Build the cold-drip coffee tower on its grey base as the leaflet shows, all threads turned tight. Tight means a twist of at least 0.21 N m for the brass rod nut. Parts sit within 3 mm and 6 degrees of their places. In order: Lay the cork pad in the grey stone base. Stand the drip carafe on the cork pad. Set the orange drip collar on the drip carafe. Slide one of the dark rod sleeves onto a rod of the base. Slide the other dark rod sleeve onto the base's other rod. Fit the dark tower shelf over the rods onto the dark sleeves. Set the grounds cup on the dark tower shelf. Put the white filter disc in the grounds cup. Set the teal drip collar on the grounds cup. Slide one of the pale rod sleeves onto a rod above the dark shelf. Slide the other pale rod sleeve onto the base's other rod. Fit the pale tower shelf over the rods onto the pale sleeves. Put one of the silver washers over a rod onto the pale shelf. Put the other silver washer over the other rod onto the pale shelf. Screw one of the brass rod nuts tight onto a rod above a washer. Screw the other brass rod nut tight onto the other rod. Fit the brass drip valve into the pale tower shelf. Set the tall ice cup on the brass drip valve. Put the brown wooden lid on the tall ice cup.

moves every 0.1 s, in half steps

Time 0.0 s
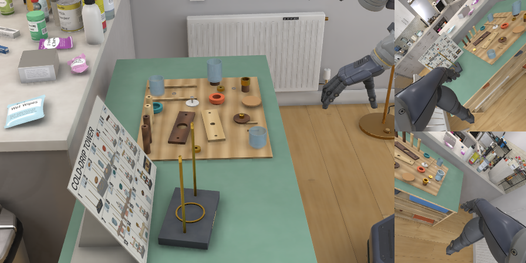C533 R614680748500600500403500523096t515488623i521606624m504606625r487607622l472604602e637652674 L588678546500600500597500476096t515512623i521394624m504394625r487393622l472396602e660679506

R503500501 L503498501
R517502501500508500500
R540506500500518500500
R569510499500532500500
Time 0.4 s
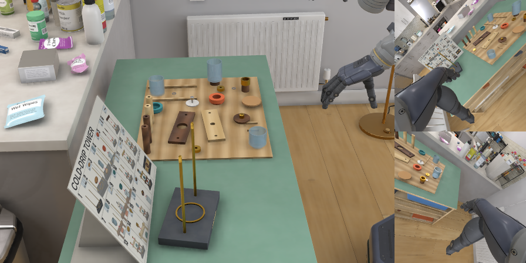C533 R619681748500600500406500533096t515488623i521606624m504606625r487607622l472604602e637653672 L588678546500600500597500476096t515512623i521394624m504394625r487393622l472396602e660679506

R592514501500544500500e500516473
R605516501500550500500e499520477
R609516500500552500500e499522484
R607516500500552500500e499520490
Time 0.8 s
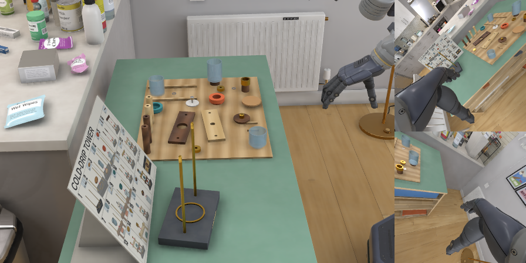C533 R642685748499600501425499566096t515488623i521606624m504606625r487607622l472604602e637657667 L588678546500600500597500476096t515512623i521394624m504394625r487393622l472396602e660679506

R605518501497550499500
R590516501497544499500
R570512501499532498500
R542506501499518498500
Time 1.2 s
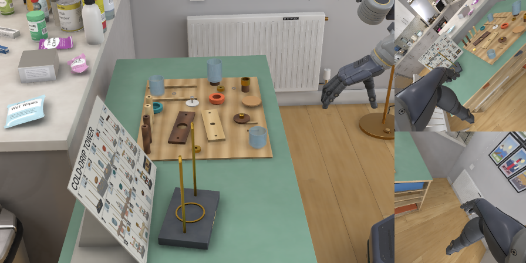C533 R659688747500600500447500585096t515488623i521606624m504606625r487607622l472604602e636661668 L588678546500600500597500476096t515512623i521394624m504394625r487393622l472396602e660679506

R517502501499508498500
hold
R503500501500500500500
hold
B501500502
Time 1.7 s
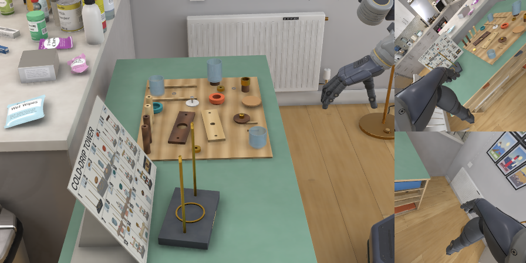C533 R660688747500600500448500586096t515488623i521606624m504606625r487607622l472604602e636662668 L588678546500600500597500476096t515512623i521394624m504394625r487393622l472396602e660679506

B504500508
B508500516
B511500524
B515499532
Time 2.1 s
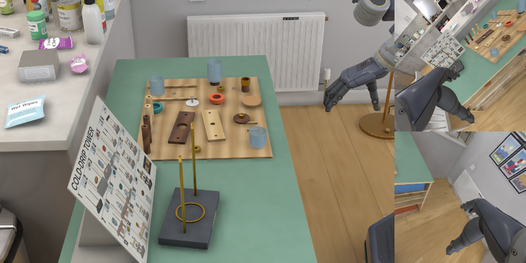C533 R652688745500600500444500583096t515488623i521606624m504606625r487607622l472604602e631662665 L589678541500600500598500481096t515512623i521394624m504394625r487393622l472396602e662679504

B518499539
B522500546
B525500553
B528500559
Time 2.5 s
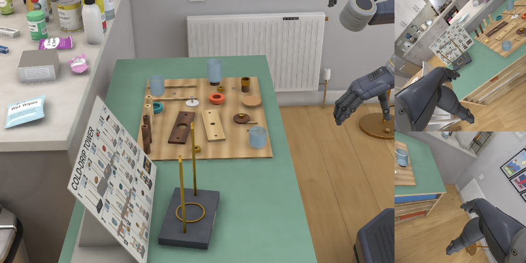C533 R626688737500600500433500575096t515488623i521606624m504606625r487607622l472604602e617662655 L592678526500600500600500494096t515512623i521394624m504394625r487393622l472396602e670679500

B530501564
B532501569
B534501573
B535501576
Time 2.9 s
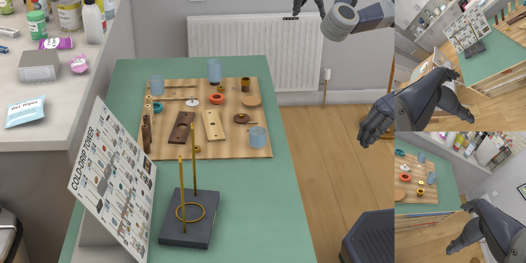C533 R590688718500600500419500559096t515488623i521606624m504606625r487607622l472604602e599662636 L601678504500600500599500515096t515512623i521394624m504394625r487393622l472396602e683679495

B537501579
B538501581
B538501581
B538501581
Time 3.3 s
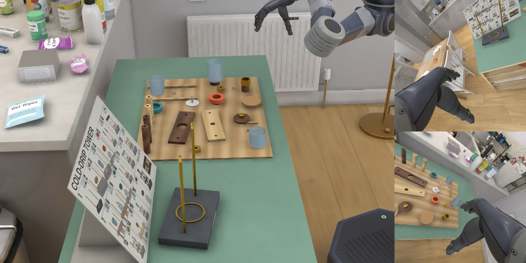C533 R554688687500600500407500538096t515488623i521606624m504606625r487607622l472604602e583662609 L617678482500600500592500539096t515512623i521394624m504394625r487393622l472396602e699679493

B538501581
B537501580
B536501578
B535500575
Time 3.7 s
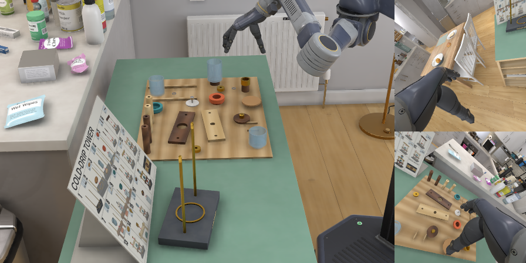C533 R527688647500600500401500514096t515488623i521606624m504606625r487607622l472604602e574662579 L638678464500600500580500560096t515512623i521394624m504394625r487393622l472396602e715679495

B533500571
B531500566
B528501561
B526500556
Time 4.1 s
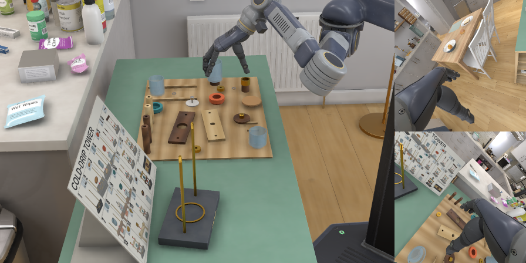C533 R512688610500600500400500493096t515488623i521606624m504606625r487607622l472604602e572662553 L658678454500600500566500575096t515512623i521394624m504394625r487393622l472396602e727679500

B523500549
B520500542
B517500535
B513500528
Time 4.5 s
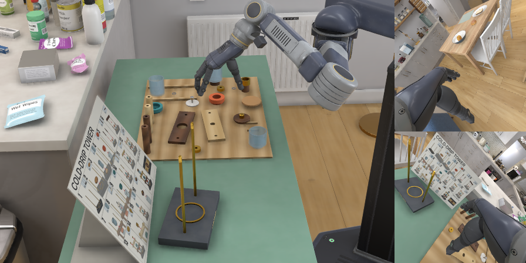C533 R507688585500600500402500480096t515488623i521606624m504606625r487607622l472604602e574662536 L673678449500600500555500584096t515512623i521394624m504394625r487393622l472396602e735679504

B509500521
B505500513
hold
hold
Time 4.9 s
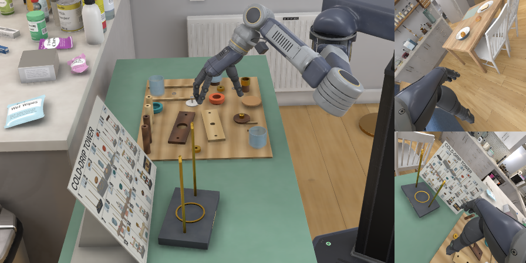C533 R507688577500600500403500476096t515488623i521606624m504606625r487607622l472604602e575662531 L678678449500600500551500586096t515512623i521394624m504394625r487393622l472396602e737679506

hold
hold
hold
hold
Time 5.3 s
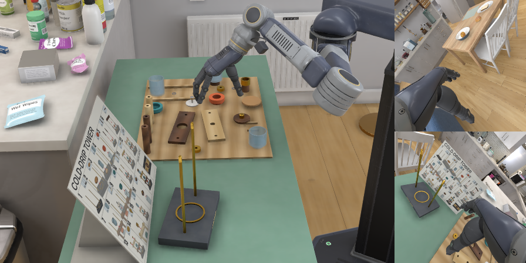C533 R507688577500600500403500476096t515488623i521606624m504606625r487607622l472604602e575662531 L678678449500600500551500586096t515512623i521394624m504394625r487393622l472396602e737679506

hold
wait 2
Ri501500500r500489501l500498501
Ri502500500m501500500r500458494l502476507
Ri502500500m502500500r502437467l506446496
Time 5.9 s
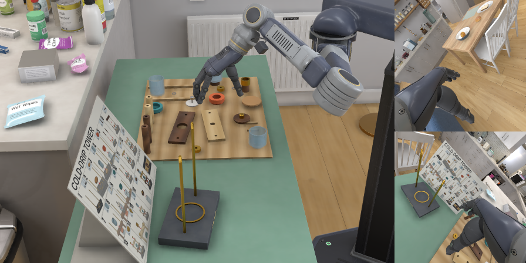C533 R507688577500600500403500476096t515488623i522605624m504606625r487589622l472597606e575662531 L678678449500600500551500586096t515512623i521394624m504394625r487393622l472396602e737679506

Rm502500500r503450448l507439468
Rl505462455
Rl501489465
Rl500500486
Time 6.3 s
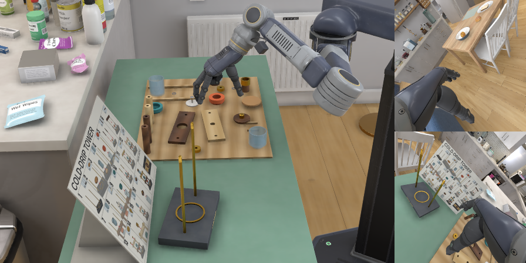C533 R507688577500600500403500476096t515488623i523606624m506606625r490539571l479537566e575662531 L678678449500600500551500586096t515512623i521394624m504394625r487393622l472396602e737679506

Rt500501500i501498501m500499500r500501495l500502494
R486502509500504500500t500505501i500492501m500495500 L484498503499502503500
R466506519500512500500i500493501 L461500504495508504500
R441510533500522500500t500508501i500495500m500495500 L435502506492512507500
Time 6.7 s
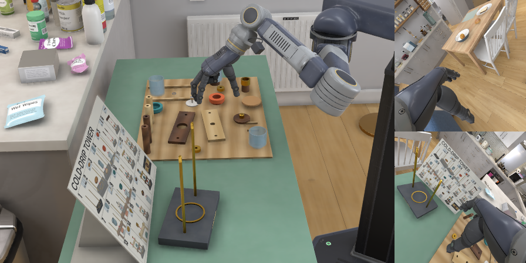C533 R503688579500600500402500480094t515492624i523598626m506602625r490540566l479539560e572662532 L674679449498600499554502584096t515512623i521394624m504394625r487393622l472396602e736679505

R421516548500530500500i500498500m500495500 L410502507491516511500
R416522560500538500500t500502500i501500500m501500500e433512521 L397502507490520514500e464518465
R418524567498542501500t500506501i500497500m500497500r500500499l500500499 L395504505488522514500e463518468
R434528577499546503500t500501500i500501500m500499500r500500499l500499500 L397504505488520516500e461520468
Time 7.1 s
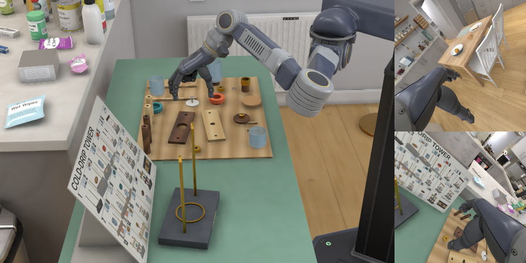C533 R486693590501600500400501507085t515498625i524597626m507599625r490540566l478539560e557664536 L652679449489599492564513575096t515512623i521394624m504394625r487393622l472396602e729683498

R450534587501550502500t500505500i500498500m500497500l500500499 L397504505490520516500e456520467
R472538592503554501500t500498500i500501500r500500501l501500500 L399504504490520516500e450522467
R494542596501554502500t500497500 L397504505490522516500e449524470
R517544595501550502500 L399506504493522517500e447524472
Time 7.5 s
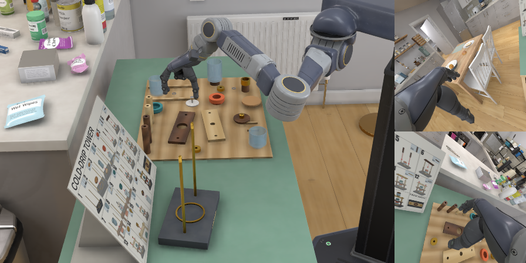C533 R479701610500600499410501544083t515498625i524596626m506597625r490540566l479539559e547671542 L629681450476596488573526563096t515512623i521394624m504394625r487393622l472396602e718688491

R537542593500546500500 L399504504493520517500e444522474
R552540586500542500500 L399504504493520517500e442524476
R560538580502538499500 L398504502493522519500e439522479
R567536575502536499500 L398506502493522519500e440522483
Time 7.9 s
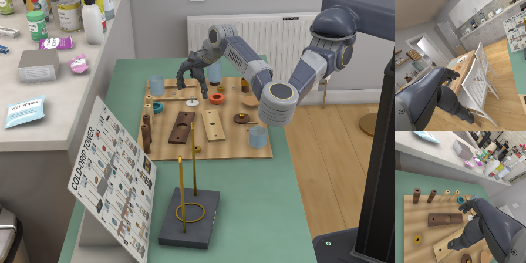C533 R489710628500600499429501571085t515497625i524597626m507597625r490540566l479539559e542678546 L605682450462592489578539549096t515512623i521394624m504394625r487393622l472396602e705692485

R573536572500534500500 L398506502495522518500
R573536572500532500500 L398504502495522518500
R573536572502532499500 L400504502495520518500
R573536572502532499500e477520528 L400504502496520520500
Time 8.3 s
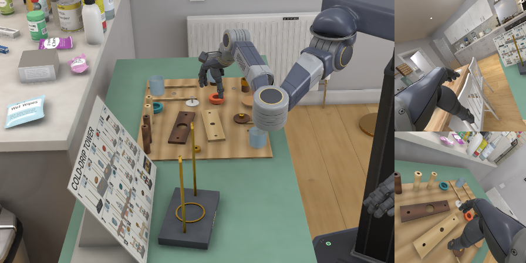C533 R505719644500600500449500586085t515497625i524597626m507597625r490540566l479539559e538684551 L582683450449586493579550534096t515512623i521394624m504394625r487393622l472396602e690696482

R573536572500532500500 L398504500498522520500
R573536572500532500500 L398506500497522518500
R573536572500534500500 L398506500498522520500
R572536570500534500500e465518551 L399504500498522520500e410498507
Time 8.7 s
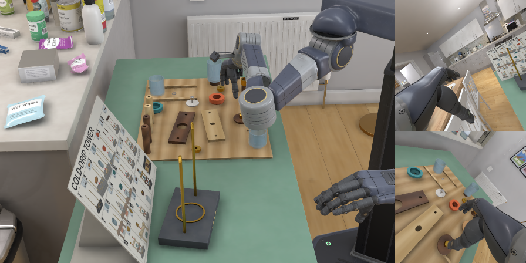C533 R520727660500600499472500596085t515497625i524597626m507597625r490540566l479539559e530688560 L558684451437578502576561520096t515512623i521394624m504394625r487393622l472396602e672698482

R572536570502532499500e468518558 L401504499500522519500
R563542562502528499500 L416502499499518517500
R551554549500524500500 L439502500500514513500
R535556531500516500500 L466500500500508508500
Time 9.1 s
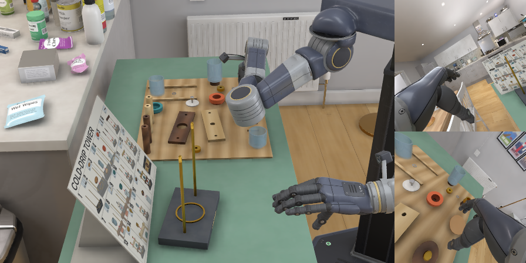C533 R534737673500600499494501600085t515497625i524597626m507597625r490540566l479539559e524693572 L539685451430570512571570509096t515512623i521394624m504394625r487393622l472396602e653695485

R519550515 L489498499
R510532505
R504512501
hold
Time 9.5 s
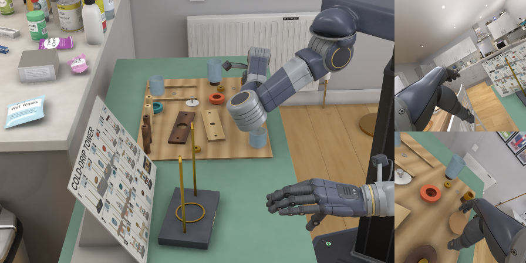C533 R536744675500600500497500600085t515497625i524597626m507597625r490540567l479539559e526698574 L537685451429569512570571508096t515512623i521394624m504394625r487393622l472396602e651694486

hold
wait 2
R503498501
L505498503
R503498501 L507496502
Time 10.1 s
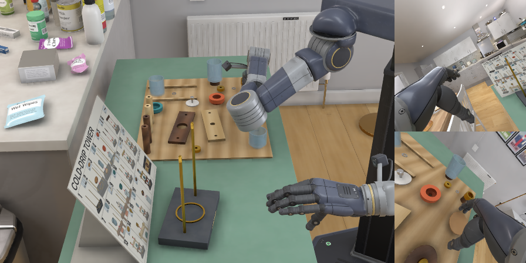C533 R536744675500600500497500600085t515497625i524597626m507597625r490540567l479539559e526698574 L537685451429569512570571508096t515512623i521394624m504394625r487393622l472396602e651695486

hold
hold
hold
R509496510500512500500
R516496518500526500500e485478511
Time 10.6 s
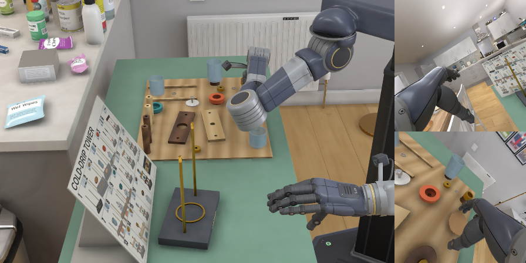C533 R537744676500600500500500600085t515497625i524597626m507597625r490540567l479539559e525698574 L537685451429569512570571509096t515512623i521394624m504394625r487393622l472396602e651695486

R517496522500528500500e483476514
R514496519500524500500
R510498512500516500500
hold
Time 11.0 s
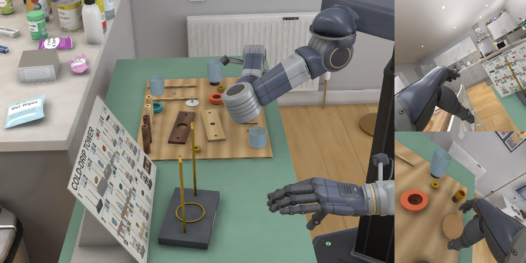C533 R539744679500600500518500598085t515497625i524597626m507597625r490540567l479539559e522694578 L537685451429569512570571508096t515512623i521394624m504394625r487393622l472396602e651694486

hold
hold
R503498501
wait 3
R502512499
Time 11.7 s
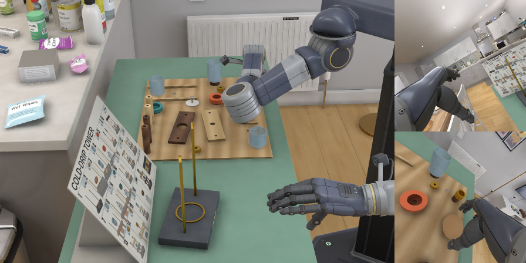C533 R539744679500600500518500598085t515497625i524597626m507597625r490540567l479539559e522694578 L537685451429569512570571509096t515512623i521394624m504394625r487393622l472396602e651694486

R504524499
R503526501
R503524501
R502514499
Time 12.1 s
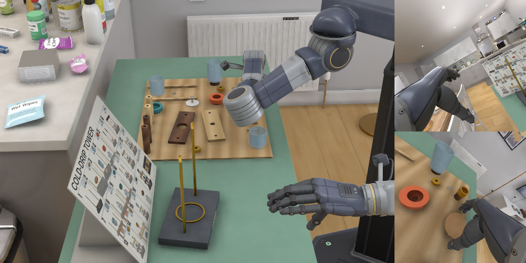C533 R539749679500600500518500598085t515497625i524597626m507597625r490540567l479539559e524697577 L537685451429569512570571509096t515512623i521394624m504394625r487393622l472396602e651694486

hold
hold
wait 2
Rt500504500i500496500m500495500
R501500502
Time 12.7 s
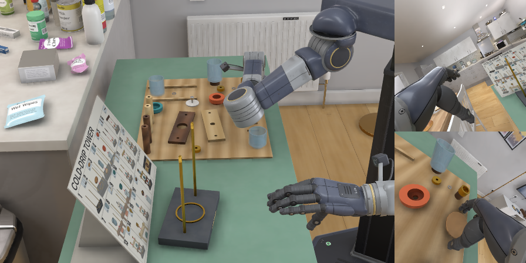C533 R539750679500600500518500598083t515498625i524596626m506595625r490540567l479539559e524697577 L537685451429569512570571509096t515512623i521394624m504394625r487393622l472396602e651694486

Ri500496500m500495500
Rt500503500i500496500m500495500
R503498501t500503500i500496500m500495500
Rt500503500i500496500m500495500
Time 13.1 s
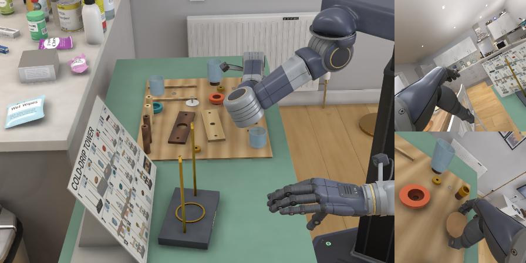C533 R539750679500600500518500598072t515503625i524590626m506588625r490540566l479539559e524697577 L537685451429569512570571509096t515512623i521394624m504394625r487393622l472396602e651694486

Rt500503500i500496500m500495500
Rt500503500i500496500m500495500
Rt500499500i500495500m500499500
Ri500495500m500501500
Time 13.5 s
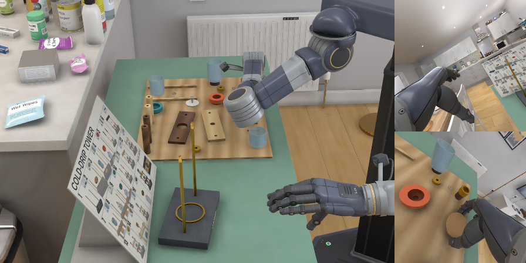C533 R539750679500600500518500598067t515504625i524585626m506585625r490540567l479539559e524697577 L537685451429569512570571509096t515512623i521394624m504394625r487393622l472396602e651694486

Ri500495500m500501500
Rt500504500i499500500m500498500r500500499
Rt500510500i500499500m500495499r500500497l500500498
Rt501514500i500497500m500493499
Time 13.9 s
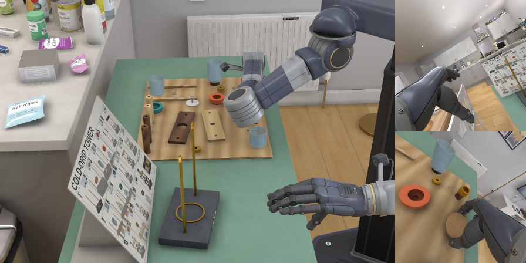C533 R539750679500600500518500598065t515504625i523584626m506584625r490540565l479539559e524697577 L537685451429569512570571509096t515512623i521394624m504394625r487393622l472396602e651694486

Rt500511500i500495500r500500497l500500497
Rt500512500i500493500m500493499r500500497
Rr500500497l501501498
Rr500500497l501501498
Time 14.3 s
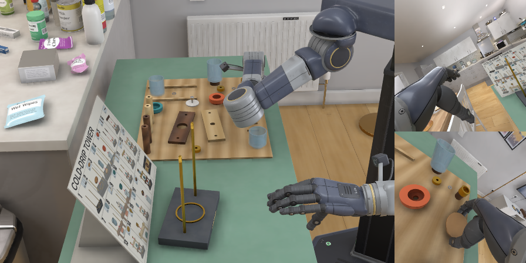C533 R539750679500600500518500598064t515505625i524583626m507584625r490540561l479540555e524697577 L537685451429569512570571509096t515512623i521394624m504394625r487393622l472396602e651694486

hold
Rr500500497l500500498
hold
Rt501512500r500501497l500500498
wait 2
R503498501i499494499r499501499l500501499
